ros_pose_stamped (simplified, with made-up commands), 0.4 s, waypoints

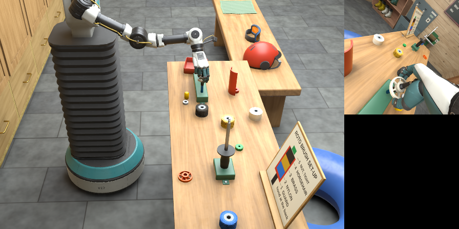R 638 -345 1020, 0 0 -100, 24 -97 0, 59, tips 15 9 125, 24 83 126, 6 83 125, -10 40 64, -21 40 57. Base. Camera 424 -2155 2152, 2 80 -61, 100 -3 0
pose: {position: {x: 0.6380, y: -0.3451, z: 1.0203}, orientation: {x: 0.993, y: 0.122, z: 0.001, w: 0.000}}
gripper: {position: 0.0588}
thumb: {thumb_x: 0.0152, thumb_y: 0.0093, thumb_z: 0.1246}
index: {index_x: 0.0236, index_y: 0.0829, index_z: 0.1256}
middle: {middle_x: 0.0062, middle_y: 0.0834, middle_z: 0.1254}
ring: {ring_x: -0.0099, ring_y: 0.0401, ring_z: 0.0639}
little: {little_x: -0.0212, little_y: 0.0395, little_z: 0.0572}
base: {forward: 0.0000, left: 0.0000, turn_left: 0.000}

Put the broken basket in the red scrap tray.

pose: {position: {x: 0.6375, y: -0.3456, z: 1.0607}, orientation: {x: 0.993, y: 0.122, z: 0.001, w: 0.000}}
gripper: {position: 0.0436}
thumb: {thumb_x: 0.0152, thumb_y: 0.0157, thumb_z: 0.1246}
index: {index_x: 0.0236, index_y: 0.0798, index_z: 0.1256}
middle: {middle_x: 0.0062, middle_y: 0.0793, middle_z: 0.1253}
ring: {ring_x: -0.0099, ring_y: 0.0400, ring_z: 0.0595}
little: {little_x: -0.0213, little_y: 0.0405, little_z: 0.0546}
base: {forward: 0.0001, left: 0.0001, turn_left: 0.000}
